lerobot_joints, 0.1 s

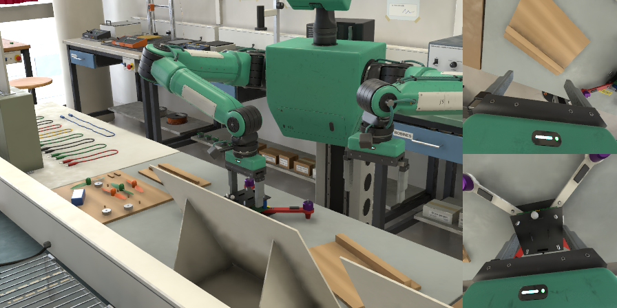R joints 103 14 -109 99 -79 73 -84, 532 19 62, 0 0 -100, -25 -97 0, 91. L joints 105 63 -97 102 98 -95 -143, 564 384 171, 0 0 -100, -3 -100 0, 110. Torso joints 593. Base. Camera 1688 825 680, -76 -56 -33, -58 81 -4
{"right_j1.pos": 103.4, "right_j2.pos": 14.1, "right_j3.pos": -108.9, "right_j4.pos": 99.1, "right_j5.pos": -79.5, "right_j6.pos": 72.9, "right_j7.pos": -84.1, "right_grip.pos": 83, "left_j1.pos": 105.3, "left_j2.pos": 63.2, "left_j3.pos": -96.5, "left_j4.pos": 102.4, "left_j5.pos": 97.9, "left_j6.pos": -95.5, "left_j7.pos": -142.9, "left_grip.pos": 100, "t1.pos": 593.4, "forward.pos": 0.0, "left.pos": 0.0, "turn_left.pos": 0.0}

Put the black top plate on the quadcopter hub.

{"right_j1.pos": 103.1, "right_j2.pos": 14.1, "right_j3.pos": -109.0, "right_j4.pos": 99.1, "right_j5.pos": -79.7, "right_j6.pos": 72.7, "right_j7.pos": -84.0, "right_grip.pos": 74, "left_j1.pos": 105.3, "left_j2.pos": 63.2, "left_j3.pos": -96.5, "left_j4.pos": 102.4, "left_j5.pos": 97.9, "left_j6.pos": -95.5, "left_j7.pos": -142.8, "left_grip.pos": 100, "t1.pos": 593.4, "forward.pos": 0.0, "left.pos": 0.0, "turn_left.pos": 0.0}
